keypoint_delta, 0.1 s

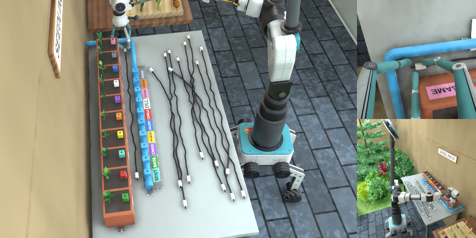R -279 1470 1657, 7 99 -9, -47 -5 -88, 27, tips 0 -20 199, 17 10 199, -18 7 199. Base. Camera 2294, 0 78 62, 100 0 0

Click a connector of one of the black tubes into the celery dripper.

R501508498501501504497500496t500501500i500500500m502505500 B500500500
